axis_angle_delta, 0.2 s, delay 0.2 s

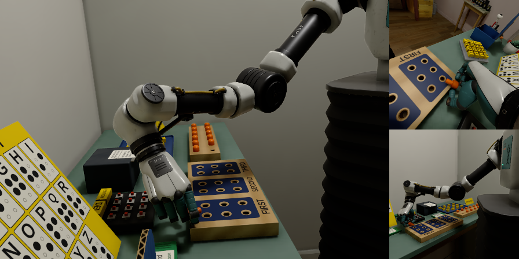R 527 -217 32, -24 9 -97, 34 94 0, 17, tips 17 24 107, 17 70 107, 6 44 74, -10 40 66, -21 39 59. Base. Camera 875 206 365, -64 -72 -27, -73 68 -6

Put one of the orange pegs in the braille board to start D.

position: 0.0 0.0 -0.3; gripper: 1.8; thumb: 0.0 0.0 0.0; index: 0.0 0.0 0.0; middle: 0.0 0.0 -0.1; ring: 0.0 0.0 0.0; little: 0.0 0.0 -0.1
base: 0.0 0.0 0.0
